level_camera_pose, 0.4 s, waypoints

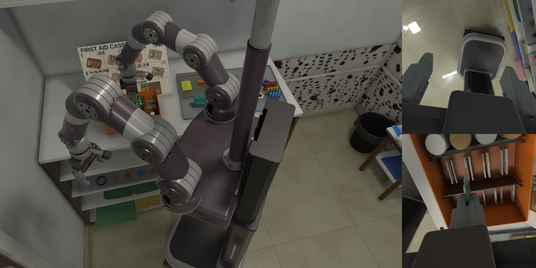R -287 1014 974, 1 100 0, -22 1 98, 3. L -374 956 553, 0 100 0, 36 0 93, 94. Base. Camera 1168, 2 80 61, 100 -2 0
R428753494501600500478501598003 L406739388500600500536500593094 B500500500

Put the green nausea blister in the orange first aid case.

R426753493500600500478500598000 L407739388
